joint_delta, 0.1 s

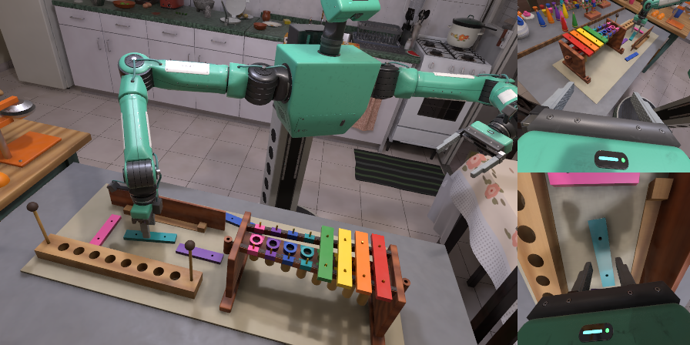R joints 74 103 -97 104 -92 67 109, 343 -656 56, 0 0 -100, -95 30 0, 44. L joints 100 64 -89 109 136 -58 -49, 545 186 358, 6 -81 -59, -100 -7 0, 110. Torso joints 615. Base. Camera 1070 -603 811, -75 29 -60, 29 95 10

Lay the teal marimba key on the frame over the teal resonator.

R493495492496496484511500 L500500500500500500500500 B500500500
